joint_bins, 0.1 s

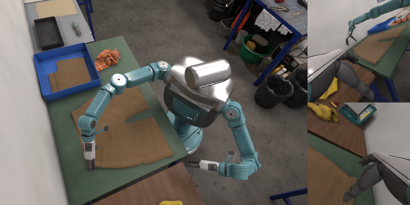R joints 117 28 -100 44 114 -59 -23, 749 -237 918, 0 0 -100, 82 58 0, 96, tips 15 -12 123, 21 106 124, 4 106 125. L joints 47 51 -1 119 101 -88 -7, 457 227 930, -11 -36 -93, -56 79 -25, 96, tips 15 12 123, 21 -106 124, 4 -106 125. Torso joints 150. Base. Camera 876 126 1977, -48 -25 -84, -57 82 8

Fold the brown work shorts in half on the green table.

128 128 128 129 128 128 128 255 128 128 128 128 128 128 128 128 128 144 124 108 125 130 132 121 255 128 128 128 128 128 128 128 128 128 128 128 128 128
